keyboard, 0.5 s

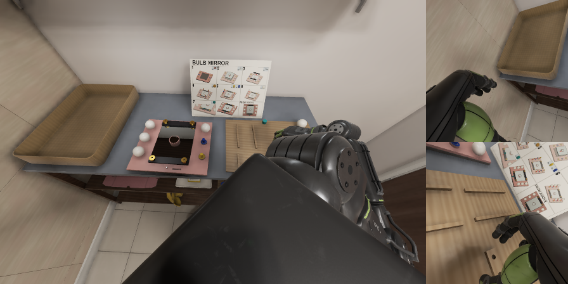R 313 531 345, -1 100 1, -64 -2 77, 59, tips 15 10 124, 24 84 125, 7 84 125, -10 40 66, -21 39 59. L -489 170 41, 0 100 0, 69 0 -72, 96, tips 15 12 123, 21 -106 124, 4 -106 125, -13 -107 122, -28 -104 102. Base. Head -44 55. Camera 621, 0 82 57, 100 0 0

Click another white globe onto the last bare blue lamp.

R> d106 f12 s49 q1 L> d1 s1
